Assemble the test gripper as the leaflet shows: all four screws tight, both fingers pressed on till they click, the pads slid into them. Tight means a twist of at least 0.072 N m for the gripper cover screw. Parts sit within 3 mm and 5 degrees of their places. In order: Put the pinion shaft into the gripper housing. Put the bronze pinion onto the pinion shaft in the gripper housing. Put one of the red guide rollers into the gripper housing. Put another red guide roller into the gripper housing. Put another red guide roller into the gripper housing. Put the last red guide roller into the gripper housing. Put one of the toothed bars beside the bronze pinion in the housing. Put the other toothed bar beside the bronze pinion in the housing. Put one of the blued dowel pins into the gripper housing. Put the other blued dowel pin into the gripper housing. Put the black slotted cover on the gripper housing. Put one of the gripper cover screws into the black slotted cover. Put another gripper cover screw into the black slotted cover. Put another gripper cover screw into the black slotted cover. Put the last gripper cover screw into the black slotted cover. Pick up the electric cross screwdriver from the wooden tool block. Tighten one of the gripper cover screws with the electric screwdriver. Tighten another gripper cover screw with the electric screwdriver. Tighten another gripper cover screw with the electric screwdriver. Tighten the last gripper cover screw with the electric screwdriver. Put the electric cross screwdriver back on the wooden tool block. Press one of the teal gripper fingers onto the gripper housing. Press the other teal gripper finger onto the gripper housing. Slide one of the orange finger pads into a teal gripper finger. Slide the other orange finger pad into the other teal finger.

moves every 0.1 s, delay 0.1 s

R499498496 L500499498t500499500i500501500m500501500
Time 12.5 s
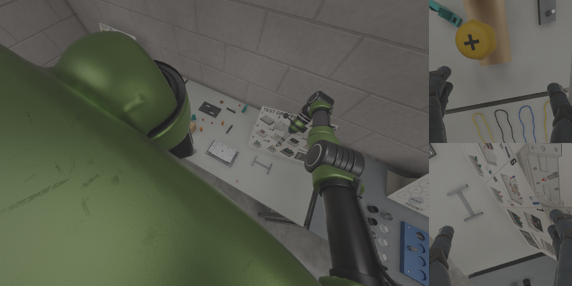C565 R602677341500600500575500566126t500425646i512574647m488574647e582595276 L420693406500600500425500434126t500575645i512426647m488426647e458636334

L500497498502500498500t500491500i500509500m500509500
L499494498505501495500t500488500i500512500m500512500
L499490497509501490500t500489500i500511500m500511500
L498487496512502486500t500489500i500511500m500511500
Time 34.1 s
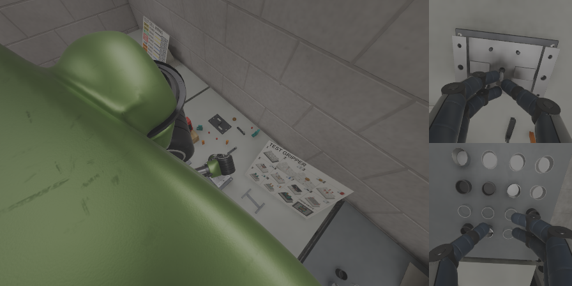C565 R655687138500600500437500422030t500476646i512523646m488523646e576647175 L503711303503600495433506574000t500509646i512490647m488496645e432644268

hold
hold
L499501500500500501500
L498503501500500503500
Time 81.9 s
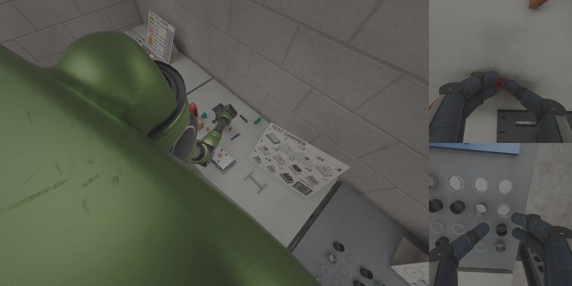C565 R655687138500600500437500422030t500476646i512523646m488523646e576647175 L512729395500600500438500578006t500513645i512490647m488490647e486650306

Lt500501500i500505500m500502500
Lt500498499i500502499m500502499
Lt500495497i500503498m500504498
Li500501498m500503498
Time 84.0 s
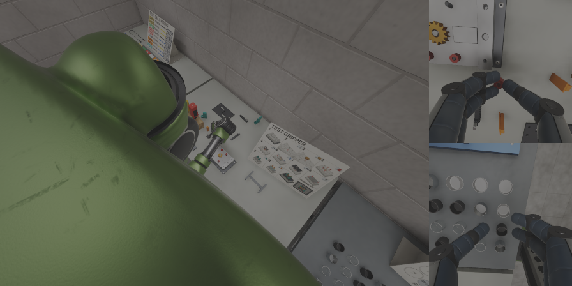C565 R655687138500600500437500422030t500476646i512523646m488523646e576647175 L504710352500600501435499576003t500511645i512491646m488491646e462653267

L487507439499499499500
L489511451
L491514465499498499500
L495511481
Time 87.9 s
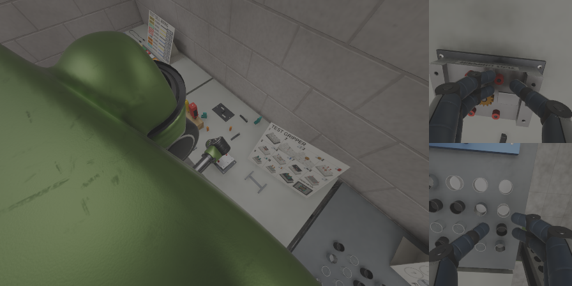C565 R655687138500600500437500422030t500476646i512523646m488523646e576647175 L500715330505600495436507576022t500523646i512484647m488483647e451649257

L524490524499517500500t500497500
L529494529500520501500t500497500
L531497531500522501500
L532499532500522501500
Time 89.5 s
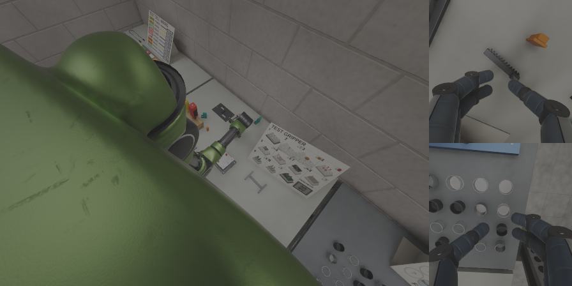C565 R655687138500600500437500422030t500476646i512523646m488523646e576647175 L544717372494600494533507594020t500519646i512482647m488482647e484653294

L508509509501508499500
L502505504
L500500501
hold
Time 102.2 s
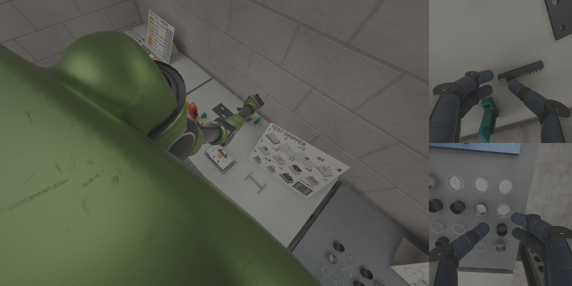C565 R655687137500600500437500422030t500476646i512523646m488523646e576647174 L560719404504600493486507599020t500519645i512482647m488482647e509634326

L499501501501501499500
hold
hold
L498505499
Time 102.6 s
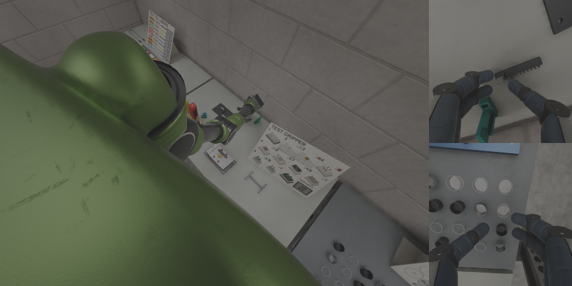C565 R655687137500600500437500422030t500476646i512523646m488523646e576647175 L560720404504600494487506599020t500519645i512482647m488482647e509634326

L498510500
L498513500
L498512500
hold
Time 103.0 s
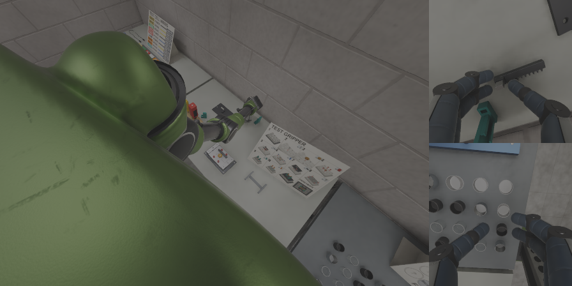C565 R655687137500600500437500422030t500476646i512523646m488523646e576647175 L560723404504600494487506599020t500519645i512482647m488482647e510633327

L498503500
L499500500
hold
hold
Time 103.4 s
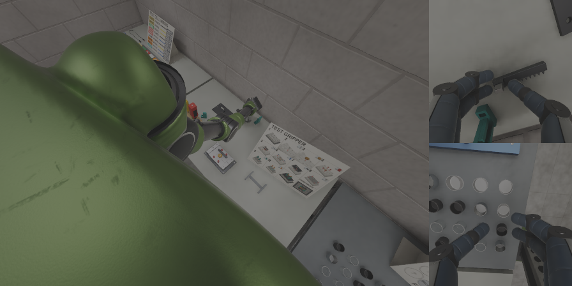C565 R655687137500600500437500422030t500476646i512523646m488523646e576647175 L560725404504600494487506599020t500519645i512482647m488482647e511632329

Lt500496500i500505500m500505500
Lt500495500i500506500
Lt500495500m500505500
Lt500495500i500506500m500506500
Lt500495500i500506500m500505500
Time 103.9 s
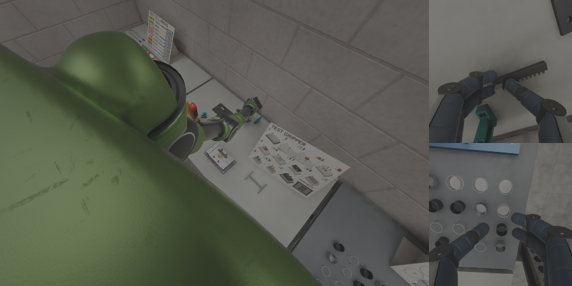C565 R655687137500600500437500422030t500476646i512523646m488523646e576647175 L560725404504600494487506599009t500514645i512488647m488487647e511632328

Lt500495500i500506500m500506500
Lt500499499m500502499
Lt500494497i500504498m500506497
Lt500488494i500507496m500511495
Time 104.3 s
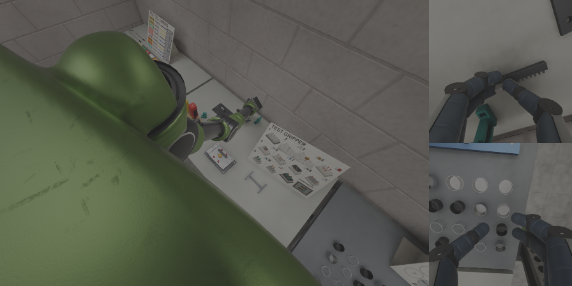C565 R655687137500600500437500422030t500476646i512523646m488523646e576647175 L560725404504600494487506599004t500512646i512493647m488488648e511632329

Lt500484492i500510494m500514493
Lm500514494
Lt500487494m500516493
Lt500489495
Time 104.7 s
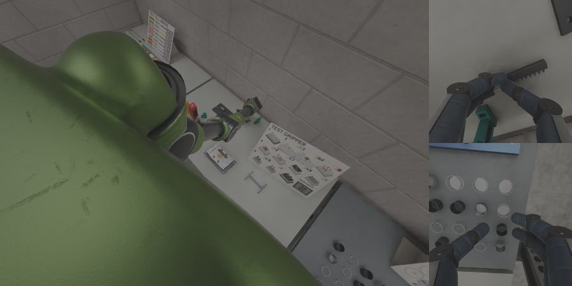C565 R655687137500600500437500422030t500476646i512523646m488523646e576647175 L560725404504600494487506599000t500509644i512500643m488488647e511632328

hold
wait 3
L498498499
hold
hold
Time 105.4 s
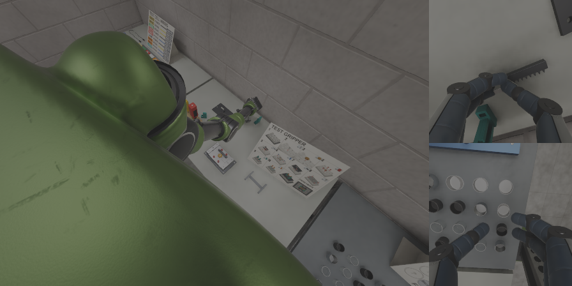C565 R655687137500600500437500422030t500476646i512523646m488523646e576647175 L560725404504600494487506599000t500509644i512500643m488488647e510633328

hold
L499490499
L498481498
L494466492499500500500
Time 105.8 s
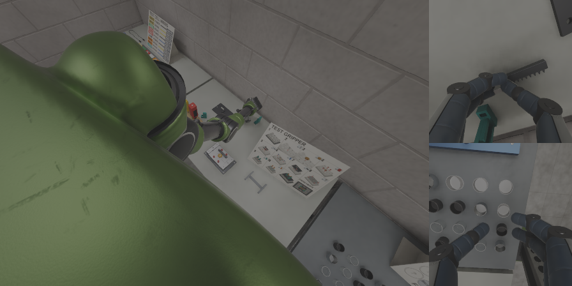C565 R655687137500600500437500422030t500476646i512523646m488523646e576647174 L560723404504600494487506599000t500509644i512500643m488488647e509634326

L489456484499499501500
L482453472498499502500
L476458461498499503500
L470468452497499503500
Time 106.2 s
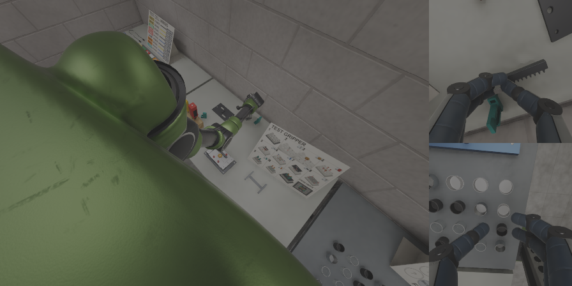C565 R655687137500600500437500422030t500476646i512523646m488523646e576647174 L556709398503600493486507599000t500509644i512500643m488488647e501643315

L468476448497498503500
L466483445497498503500
L466488444497498504500
L465492444496499504500
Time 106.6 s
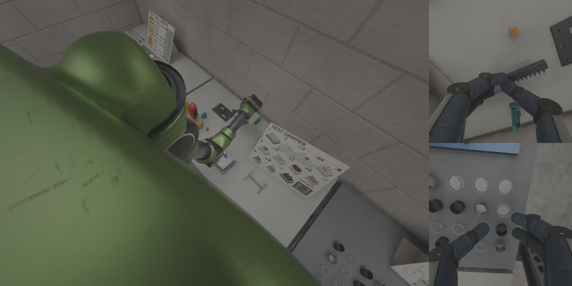C565 R655687138500600500437500422030t500476646i512523646m488523646e576647175 L545700379500600491484509598000t500509644i512500643m488488647e490651300

L465495444496499504500
L464497444497498503500t500489496i500503499m500517493
L464499443497498503500
L465501443497498503500
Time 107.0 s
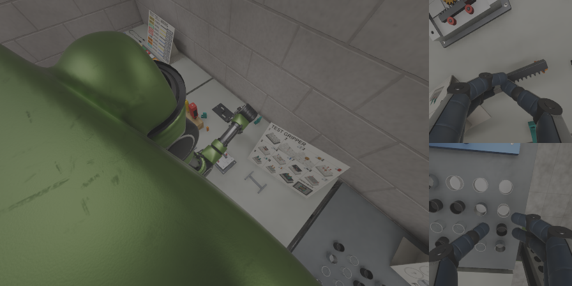C565 R655687138500600500437500422030t500476646i512523646m488523646e576647175 L534698362497599488482511598000t500509644i512500643m488488647e481654289

L465503443497498504500
L465506444497499504500
L465508445497499503500i500504498m500518492
L466512447496499503500
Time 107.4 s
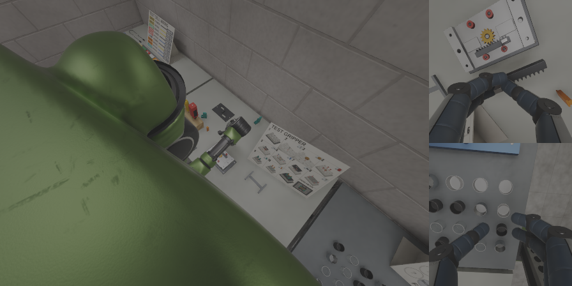C565 R655687138500600500437500422030t500476646i512523646m488523646e576647175 L521699339493599485479513597000t500509645i512500643m488488647e463654272

L469517451497498503500
L476522463
L484523476498499501500
L491517489
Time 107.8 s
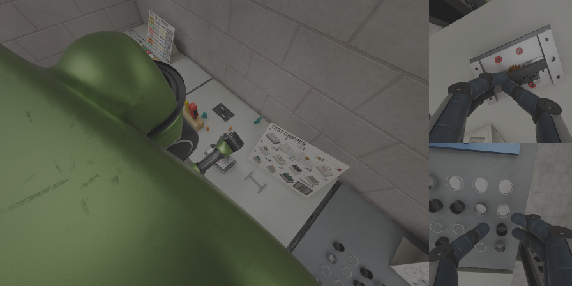C565 R655687138500600500437500422030t500476646i512523646m488523646e576647175 L511706323490598482477515596000t500509645i512501643m488489647e451651265

hold
hold
hold
hold
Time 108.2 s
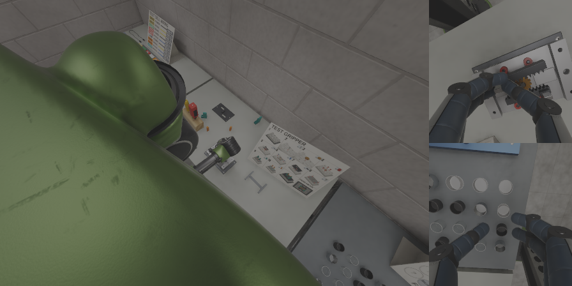C565 R655687138500600500437500422030t500476646i512523646m488523646e576647175 L510709321490598481477516596000t500509645i512501643m488489647e450650264

hold
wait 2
L500500501
hold
hold
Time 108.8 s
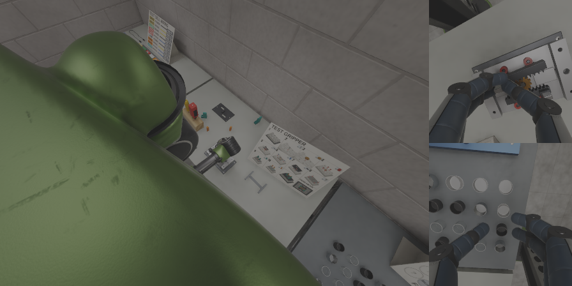C565 R655687138500600500437500422030t500476646i512523646m488523646e576647175 L510709322490598481477516596000t500509645i512501643m488489647e450650264

L498500500
hold
hold
L499501501499501501500
L500502501499502502500
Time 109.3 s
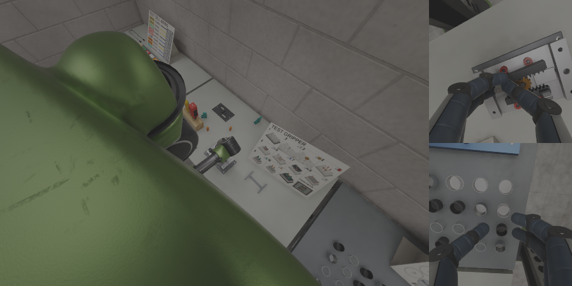C565 R655687138500600500437500422030t500476646i512523646m488523646e576647175 L510709322490598481477516596000t500509645i512501643m488489647e450650264

L500503502498502502500
L500504501498502502500
L500504502498502502500
L500503501498503502500
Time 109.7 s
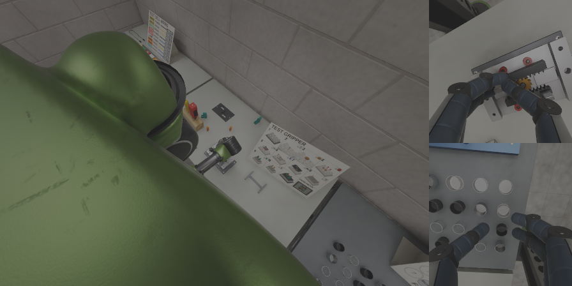C565 R655687138500600500437500422030t500476646i512523646m488523646e576647175 L510710322487597479479518596000t500509645i512501643m488489647e452651265

L499503501
L499503501
hold
L499502500
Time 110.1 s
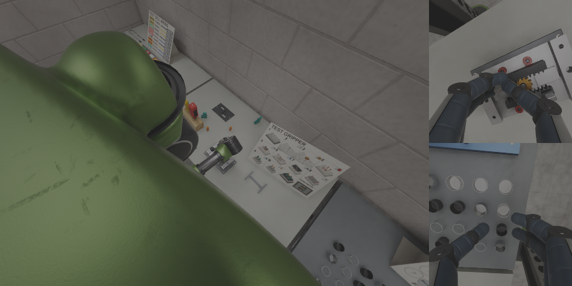C565 R655687138500600500437500422030t500476646i512523646m488523646e576647175 L510712322485596478481519596000t500509645i512501643m488489647e453651266

L499501500
L499501501
L500501501
L500501501
